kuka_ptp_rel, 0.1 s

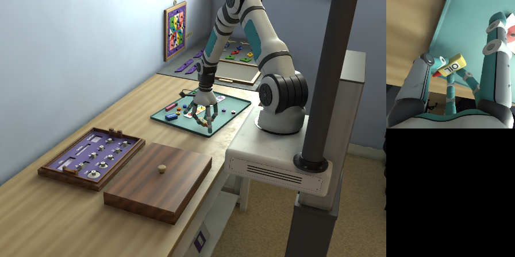R joints 46 46 101 0 32 80, 431 -383 45, 0 0 -100, -59 -80 0, 25, tips 0 -21 146, 100 -33 140, 11 17 146, -12 16 146, -98 -32 141. Torso joints 733. Base. Camera -78 1132 866, 30 -83 -48, -93 -36 4

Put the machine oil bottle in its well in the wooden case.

PTP_REL {A1 -2.31, A2 -1.47, A3 0.87, A4 0.03, A5 0.66, A6 -2.06}
GRIP(10.2)
